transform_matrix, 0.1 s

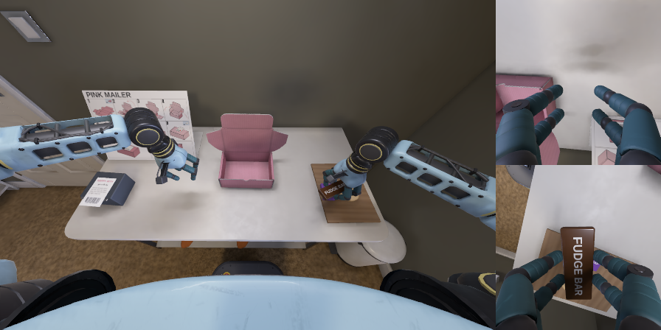R 384 -303 124, -1 0 -100, 92 40 -1, 36, tips 18 -26 130, 19 26 130, -19 26 130, -19 -26 130. L 423 210 162, 8 -9 -99, 2 100 -9, 40, tips 18 28 131, 19 -28 131, -19 -28 131, -19 28 131. Base. Head 0 55. Camera 125 -1 636, 57 0 -82, 0 -100 0
right matrix: -0.403 0.915 -0.008 0.384 0.915 0.403 -0.002 -0.303 0.001 -0.008 -1.000 0.124; gripper: 0.036; thumb: 0.018 -0.026 0.130; index: 0.019 0.026 0.130; middle: -0.019 0.026 0.130; ring: -0.019 -0.026 0.130
left matrix: -0.996 0.018 0.085 0.423 0.010 0.996 -0.089 0.210 -0.086 -0.088 -0.992 0.162; gripper: 0.040; thumb: 0.018 0.028 0.131; index: 0.019 -0.028 0.131; middle: -0.019 -0.028 0.131; ring: -0.019 0.028 0.131
base: 0.000 0.000 0.000
head: 0.000 0.962

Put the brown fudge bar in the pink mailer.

right matrix: -0.619 0.785 0.000 0.413 0.785 0.619 -0.003 -0.229 -0.002 -0.001 -1.000 0.123; gripper: 0.021; thumb: 0.018 -0.021 0.129; index: 0.019 0.018 0.129; middle: -0.019 0.018 0.128; ring: -0.019 -0.017 0.129
left matrix: -0.996 0.018 0.085 0.422 0.010 0.996 -0.091 0.210 -0.086 -0.090 -0.992 0.162; gripper: 0.039; ring: -0.019 0.027 0.131
head: -0.003 0.961
